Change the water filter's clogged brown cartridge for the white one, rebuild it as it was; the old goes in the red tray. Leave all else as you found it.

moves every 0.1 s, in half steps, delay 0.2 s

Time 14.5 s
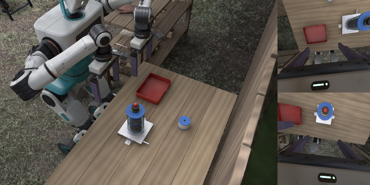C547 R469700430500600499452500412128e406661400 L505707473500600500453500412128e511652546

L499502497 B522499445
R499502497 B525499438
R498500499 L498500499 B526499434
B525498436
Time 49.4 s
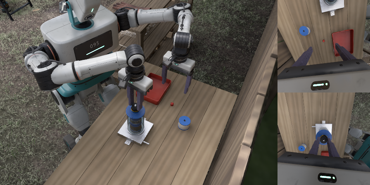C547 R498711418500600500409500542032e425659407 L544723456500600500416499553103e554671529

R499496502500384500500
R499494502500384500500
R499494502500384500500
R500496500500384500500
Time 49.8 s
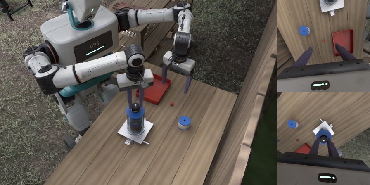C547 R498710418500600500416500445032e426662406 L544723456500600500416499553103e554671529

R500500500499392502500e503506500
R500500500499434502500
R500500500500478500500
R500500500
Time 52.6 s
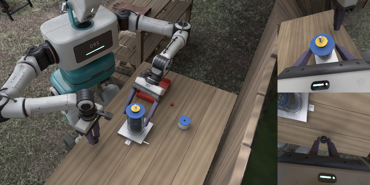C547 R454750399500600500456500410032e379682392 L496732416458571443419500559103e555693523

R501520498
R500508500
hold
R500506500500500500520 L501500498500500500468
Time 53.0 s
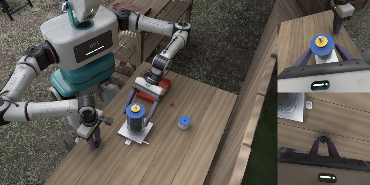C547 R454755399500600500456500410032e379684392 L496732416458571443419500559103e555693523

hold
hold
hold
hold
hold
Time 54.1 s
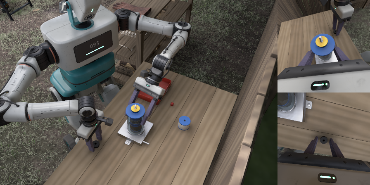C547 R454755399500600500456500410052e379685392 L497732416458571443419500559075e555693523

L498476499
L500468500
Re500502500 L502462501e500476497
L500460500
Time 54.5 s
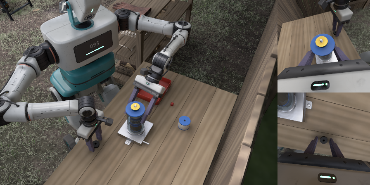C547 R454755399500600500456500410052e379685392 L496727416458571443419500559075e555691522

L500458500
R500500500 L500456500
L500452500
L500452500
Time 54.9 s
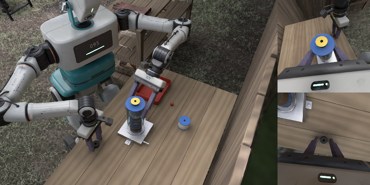C547 R454755399500600500456500410052e379685392 L496717416458571443419500559075e555686522

L500450500
L500450500
L500448500e493470492
L500450500e494468495
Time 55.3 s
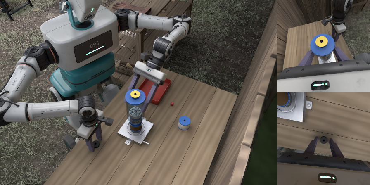C547 R454755399500600500456500410052e379685392 L496707416458571443419500559075e554681520

R500498500 L500450500
R500490500 L500448500
R500476500 L500448500
R500452500 L499450502
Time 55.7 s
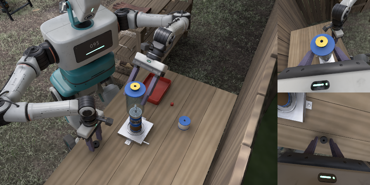C547 R454754399500600500456500410052e379685392 L497695416458571443419500559075e552675519

R500430500500502500500 L500450500
R506416502 L506458502
R515412506500502500524 L514470508
R531418516502506501500 L529484514
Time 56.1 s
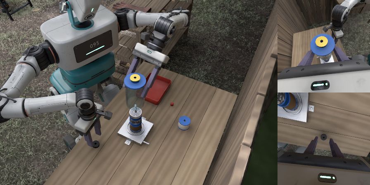C547 R454740399500600500456500410052e380679392 L497685416458571443419500559075e551670517

R546426522502508501500 L540500520
R562434527500510500500 L551518525e517516538
R573440529500514500500e578456516 L559532531e521522548
R576442532499514502500 L566540535
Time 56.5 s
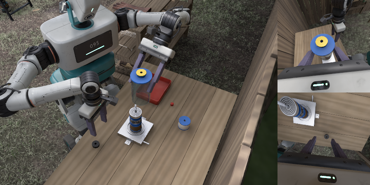C547 R464723404500600500450500413076e391671393 L505685420458571443419500559075e553672523

R578442533500514500500 L568542536
R576444535500514500500e575452536 L568542536
R576444532498512499500e572444547 L566542535
R573450529498512499500e567458547 L568542536
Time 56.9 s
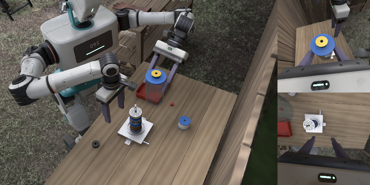C547 R483708412499600500440499420076e410661400 L522695429458570443419500559075e557680534

R565464526500512497500 L568542536
R552496521500510497500 L568542536
R534530515500506500500 L566542535
R518564506500504500500 L568542533e501514536
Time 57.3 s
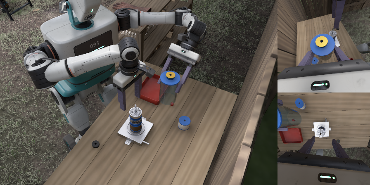C547 R496703417500600500434500425076e424655408 L536704436458570443419500559075e559686544

R507586500 L569542534
R500594500 L568542536
R500592500 L566544535
R500574500 L562546534
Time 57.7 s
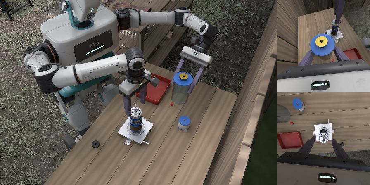C547 R498720418500600500433500426076e425662405 L551713444458570443419500559075e559690551

R497556500 L556550529
R499534502 L545554524
R500514500 L532556517
R500504500 L520554510
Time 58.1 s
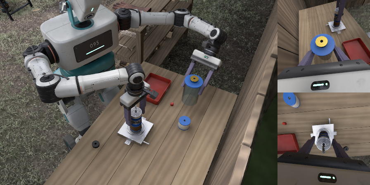C547 R498733418500600500433500426076e425669403 L564727451458570443420500559075e558694554

L511548506
L503538502e500506503
L500526500e500500503
L500512500
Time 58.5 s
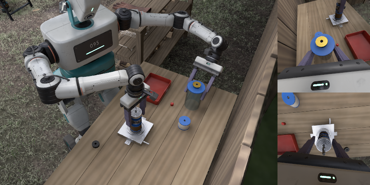C547 R498734418500600500433500426076e425669403 L566736452458570443419500559075e558697555

hold
hold
R500500500500500500474 L500502500500500500527
hold
hold
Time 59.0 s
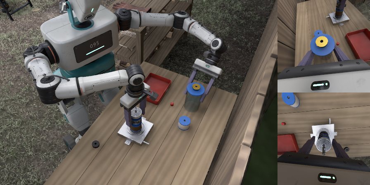C547 R498734418500600500433500426076e425669403 L566738452458571443419500559075e558698556

hold
hold
hold
hold
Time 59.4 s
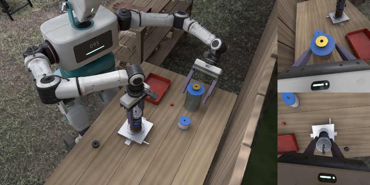C547 R498734418500600500433500426053e425669403 L566738452458571443419500559102e558698556

hold
R500498500 L500488500
R500494500 L500472500
R500484500 L500450500
R500474500 L498430499
R500464500e501476508 L491422496
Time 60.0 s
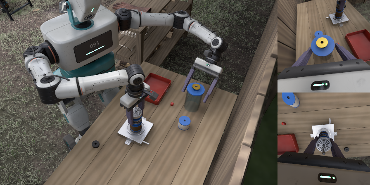C547 R498733418500600500433500426053e425669403 L566734452458571443419500559102e558696555

R500456500 L480428490501500498472
R500450500 L460454483504500498500
R500448500 L440484473504500498500
R500450500 L423508463504500498500e502496491
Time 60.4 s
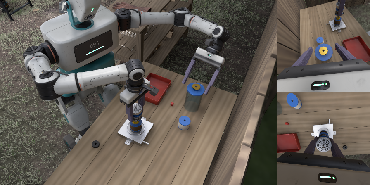C547 R498724418500600500433500426053e425664405 L563718450459571443419500559099e559691553

R500450500 L413524460505500496500e502496484
R500448500 L408528459505500496500e502498474
R500448500 L410528457505500496500
R500452500 L410530457505500496500
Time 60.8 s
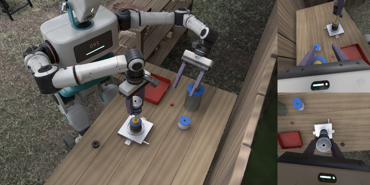C547 R498713418500600500433500426053e425659407 L545720442461575446419500559074e559690549

R499456494 L410532457505500496500
R496468485 L408530459505500496500
R495486474 L408528459505500496500e494494441
R491508458 L410530457505500496500e491492436
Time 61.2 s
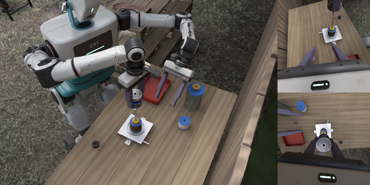C547 R498702417500600500433500426053e426655410 L525727433463578450419500559074e558691538

R489528444 L415534457504500498500e487498433
R487544430 L425542457502500497500
R485554424 L438546459502500497500
R481558421 L456546465
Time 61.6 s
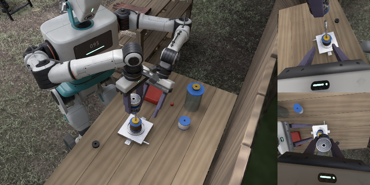C547 R496706407500600500433500426053e423659406 L505735423466581453419500559074e555690523

R483558422 L475542474
R485560426 L486526485
R486562432500502500500 L495514494
R489568442
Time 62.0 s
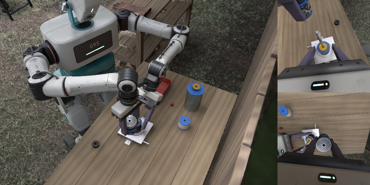C547 R492719389500600500433500426053e419667401 L497744416466582454419500559074e552694515

R492576457 L500500500
R495582474e493530490
R496584485e490534490
R498578496e494536491 L500500500
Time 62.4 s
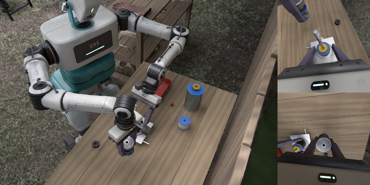C547 R490735378500600501432500426053e418675398 L496745416466582453419500558074e552694515

R500568500e496528495
R500548500e500518497
R500530500e497516498
R500516500
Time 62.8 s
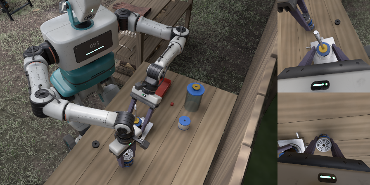C547 R489752377500600500432500427053e417681397 L496745416466582453419500559074e552694514

R500506500
hold
R500502500500500500523 L500500500500500500476
hold
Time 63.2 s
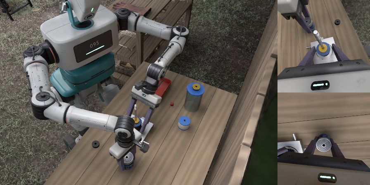C547 R489755377500600500432500427053e417683396 L496745416466582453419500559074e552694515

hold
hold
hold
hold
hold
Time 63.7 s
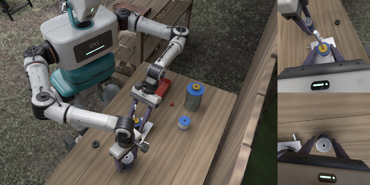C547 R489755377500600500432500427076e417683396 L496745416466582453419500559053e552694515

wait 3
L500496500
L500492500
L500484500
L500476500
L500464500
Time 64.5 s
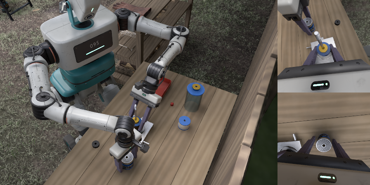C547 R489755377500600500432500427076e417683396 L496743416466582453419500558053e552694514

L500456500
L500452500
L500452500
L500450500e498470499
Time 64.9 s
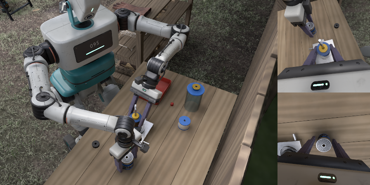C547 R489755377500600500432500427076e417683396 L496734416466582453419500558053e552690514

L500450500
L500450500
L500448500
L498450499
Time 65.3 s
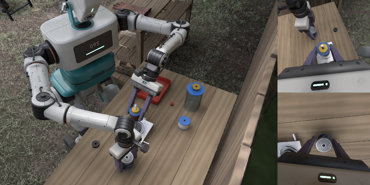C547 R489755377500600500432500427076e417683396 L496723416466582453419500559053e551684513

R500498500 L500450500
R500490500 L500450500
R500476500 L500450500
R500454500 L500450500e492470497
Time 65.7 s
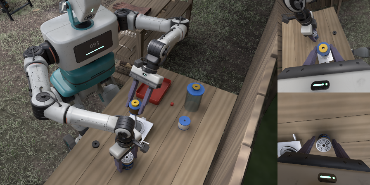C547 R489754377500600500432500427076e417683396 L496712416466582453419500558053e550679512

R502436501498500499500 L500450500
R510428507497498498500 L501456506
R521432516496498495500 L504466511
R541450528490496490500 L509484524
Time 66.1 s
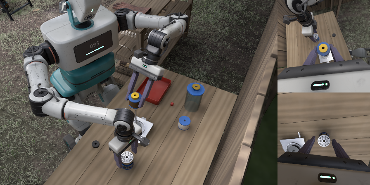C547 R490741377501600499433500426076e417677397 L496701416466582453419500559053e548673511

R557470540486494485500 L516502539
R570486550483494480500 L521522556500502500500
R579494554481494478500e516486512 L524540565
R583498557482492477500e524484515 L525548574502504501500
